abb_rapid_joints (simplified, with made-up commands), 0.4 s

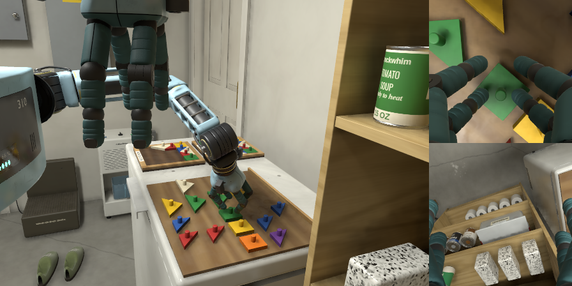R joints -17 137 46 90 136 -105 -57, 406 -268 398, 0 0 -100, 0 100 0, 112, tips 19 -66 131, 19 66 131, -19 66 131, -19 -66 131. L joints 98 26 -114 86 -104 83 33, 556 186 44, 21 37 -90, 87 -50 0, 23, tips 19 20 131, 19 -20 131, -19 -20 131, -19 20 131. Torso joints 682. Base. Camera 474 -575 473, 4 95 -32, 100 -3 2
T_ROB_R: MoveAbsJ [-16.9,136.9,46.1,90.1,136.5,-105.4,-56.8], v10, fine, tool0;
T_ROB_R: g_MoveTo 111.7;
T_ROB_R: Set_thumb [18.6,-65.8,131.2];
T_ROB_R: Set_index [18.6,65.7,131.2];
T_ROB_R: Set_middle [-18.6,65.7,131.2];
T_ROB_R: Set_ring [-18.6,-65.7,131.2];
T_ROB_L: MoveAbsJ [97.6,26.0,-113.6,86.2,-103.9,83.1,32.6], v10, fine, tool0;
T_ROB_L: g_MoveTo 23.0;
T_ROB_L: Set_thumb [18.6,19.7,130.8];
T_ROB_L: Set_index [18.6,-19.6,131.2];
T_ROB_L: Set_middle [-18.6,-19.8,131.3];
T_ROB_L: Set_ring [-18.6,19.6,131.0];
Set_torso [681.8];
Set_base [0.0,0.0,0.0];

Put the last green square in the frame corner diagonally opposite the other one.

T_ROB_L: MoveAbsJ [97.5,26.0,-113.7,86.2,-104.0,82.9,32.7], v10, fine, tool0;
T_ROB_L: g_MoveTo 13.1;
T_ROB_L: Set_thumb [18.6,15.7,130.8];
T_ROB_L: Set_index [18.6,-14.6,131.2];
T_ROB_L: Set_middle [-18.6,-13.8,131.3];
T_ROB_L: Set_ring [-18.6,14.6,131.0];
Set_base [-0.2,0.2,0.0];
